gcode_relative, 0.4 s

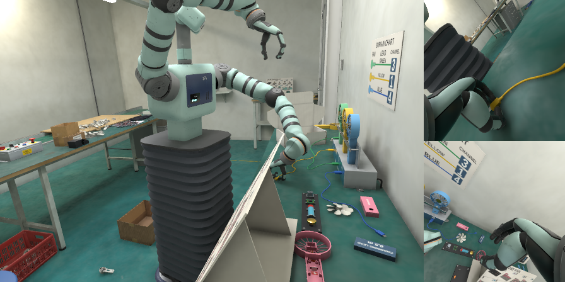R 431 -54 513, 0 0 -100, 99 -15 0, 35, tips 12 15 104, 18 63 106, 4 63 105. L 391 88 -3, 0 0 -100, 100 -5 0, 7, tips 14 -25 91, 15 -53 91, 5 -37 62. Base. Camera 761 -918 485, -55 79 -27, 83 55 -7

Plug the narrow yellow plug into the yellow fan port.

T1 G91 G1 X0.0 Y0.0 Z0.0 A0.0 B0.0 C0.0 S35.2
T2 G91 G1 X0.0 Y0.0 Z0.0 A0.0 B0.0 C0.0 S1.6
T2 M100 (thumb) -0.1 -2.5 0.0
T2 M100 (index) -0.1 6.3 0.0
